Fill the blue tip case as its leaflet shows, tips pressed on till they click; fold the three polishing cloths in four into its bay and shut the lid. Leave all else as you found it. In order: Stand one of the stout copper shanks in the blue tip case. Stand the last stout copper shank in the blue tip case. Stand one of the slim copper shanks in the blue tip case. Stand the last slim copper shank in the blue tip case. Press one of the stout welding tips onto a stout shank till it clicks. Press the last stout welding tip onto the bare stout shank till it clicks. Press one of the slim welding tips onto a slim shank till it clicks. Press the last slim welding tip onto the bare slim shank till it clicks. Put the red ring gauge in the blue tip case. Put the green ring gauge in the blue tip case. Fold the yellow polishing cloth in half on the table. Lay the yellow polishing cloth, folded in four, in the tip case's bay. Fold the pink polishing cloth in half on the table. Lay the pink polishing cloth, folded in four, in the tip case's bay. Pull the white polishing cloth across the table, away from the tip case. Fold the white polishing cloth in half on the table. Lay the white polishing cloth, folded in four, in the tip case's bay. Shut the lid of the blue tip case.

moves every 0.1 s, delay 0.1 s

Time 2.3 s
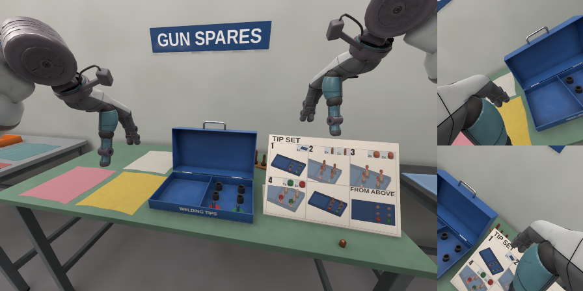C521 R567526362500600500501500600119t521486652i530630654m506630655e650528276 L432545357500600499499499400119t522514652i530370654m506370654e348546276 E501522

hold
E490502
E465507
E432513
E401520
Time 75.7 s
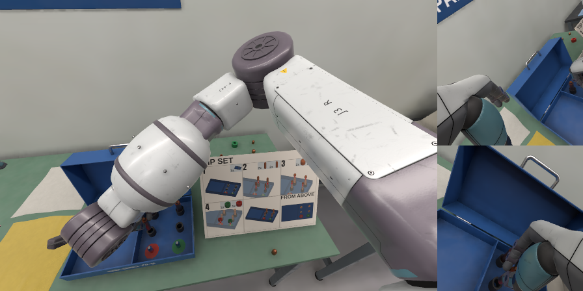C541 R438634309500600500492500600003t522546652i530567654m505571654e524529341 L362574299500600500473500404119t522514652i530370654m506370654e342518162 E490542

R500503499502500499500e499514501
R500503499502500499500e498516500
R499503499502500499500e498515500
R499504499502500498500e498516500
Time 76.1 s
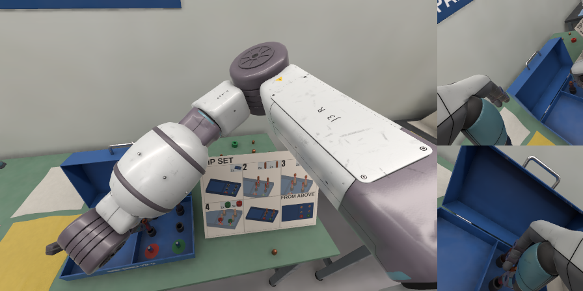C541 R438636308502600504492497600003t522546652i530567654m505571654e523535341 L362573299500600500473500404119t522514652i530370654m506370654e342518162 E490542

R499504499e499516500
R499503499502500499500e499515500
R500503499502500499500e500516500
R500503498502500499500e500516500
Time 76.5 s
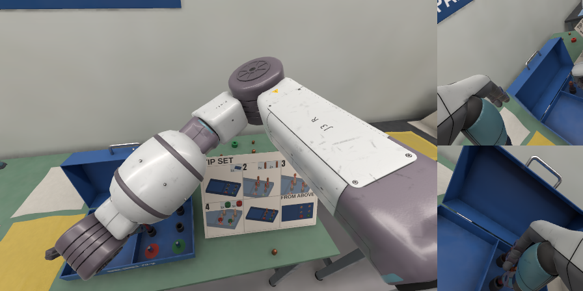C541 R438637308504600506492494600003t522546652i530567654m505571654e523540341 L362573299500600500473500404119t522514652i530370654m506370654e342518162 E490542

R500504499e500516499
R500505500e500512499
R500505500
R500504500
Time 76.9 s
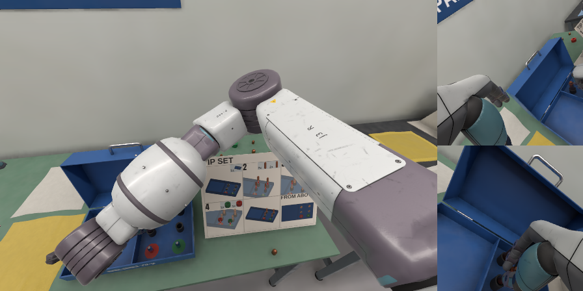C541 R438639308505600507492493599003t522546652i530567654m505571654e523546341 L362573299500600500473500404119t522514652i530370654m506370654e342518162 E490542

R500504500
R500504500
R500505500
R500505500
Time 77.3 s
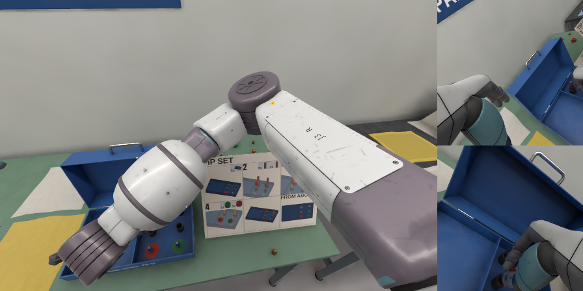C541 R438641308504600507492493599003t522546652i530567654m505571654e523547341 L362573299500600500473500404119t522514652i530370654m506370654e342518162 E490542

R500504500
R500504500
R500504500
R500504500e502508500
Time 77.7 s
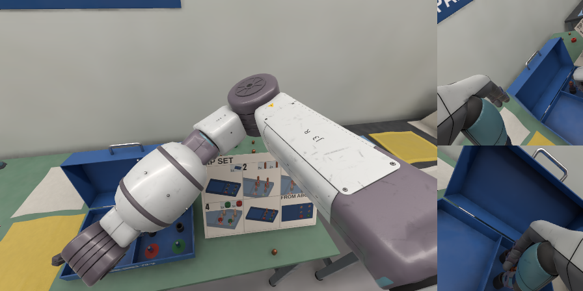C541 R438643308504600507492493599003t522546652i530567654m505571654e523548341 L362573299500600500473500404119t522514652i530370654m506370654e342518162 E490542

R500504500e504513500
R500504500e503510500
R500504500e500506499
R500504500
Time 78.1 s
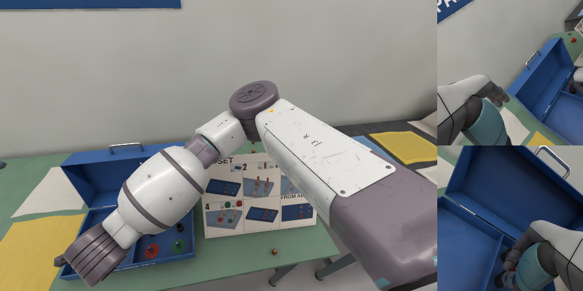C541 R438645308504600507492493599003t522546652i530567654m505571654e524552341 L362573299500600500473500404119t522514652i530370654m506370654e342518162 E490542

R500505499
R500504500t496511496m501490495
R500500500t496510497m501491496
hold
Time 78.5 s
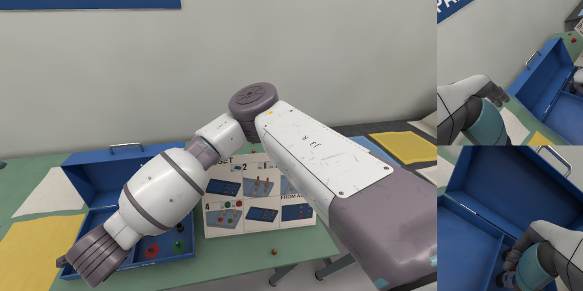C541 R438646308504600507492493599003t521546652i530567654m505571654e523553341 L362573299500600500473500404119t522514652i530370654m506370654e342518162 E490542

hold
hold
R500500500
hold
Rt498510497i500498500m501492496
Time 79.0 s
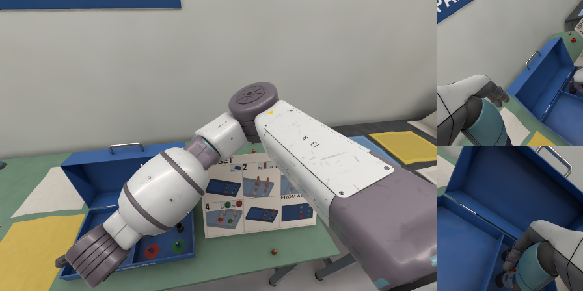C541 R438646308504600507492493599003t521546653i530566654m506572654e524553341 L362573299500600500473500404119t522514652i530370654m506370654e342518162 E490542

Rt499504499i500499500m500496499
Rt500499500i500500499m500499500
Ri500501500m500501500
Rt500499500
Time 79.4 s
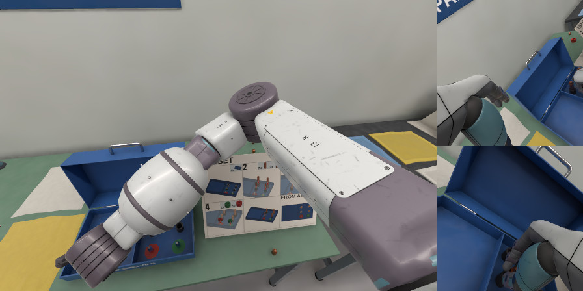C541 R438645308504600507492493599005t521544653i530566653m505572655e524553341 L362573299500600500473500404119t522514652i530370654m506370654e342518162 E490542

Ri500502500m500501499
Rt500498500i500503500m500501500
Rt500494500i500508500m500505500
Rt500490500i500513501m501509500
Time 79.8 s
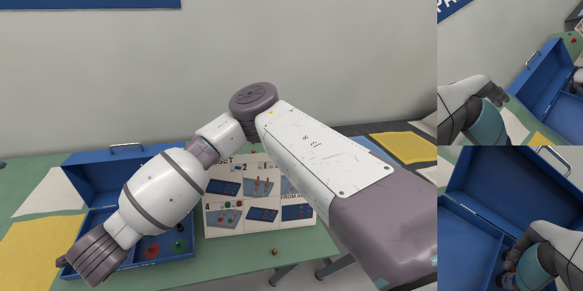C541 R438646308504600507492493599011t521542653i530571654m505575655e524553341 L362573299500600500473500404119t522514652i530370654m506370654e342518162 E490542

Rt500493500i500510501m500507500
Rm500503500
hold
hold
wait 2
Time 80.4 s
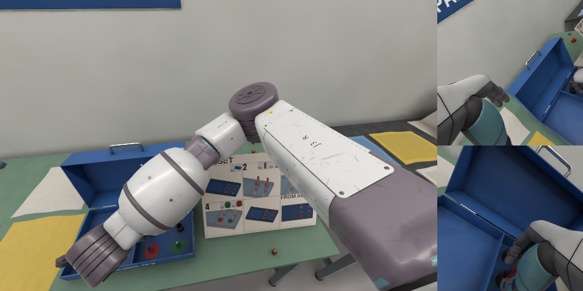C541 R438646308504600507492493599026t521535653i530580655m506582654e524553341 L362573299500600500473500404119t522514652i530370654m506370654e342518162 E490542

R500495500
R500489500
R501478501500501500500
R503469501499502500500
R507461503499504500500
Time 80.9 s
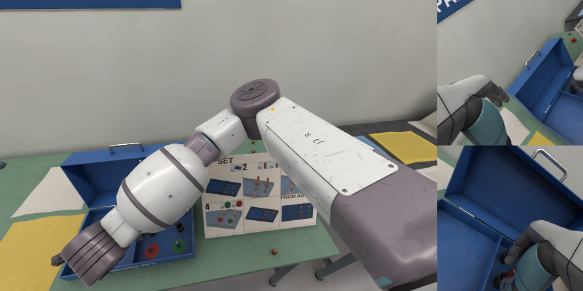C541 R438641308504600507493493599026t521535653i530580655m506582654e524550341 L362573299500600500473500404119t522514652i530370654m506370654e342518162 E490542

R510456504498506501500
R513454506497507502500e518467504
R515455507497508502500e517458502
R515455507497509501500e516449500
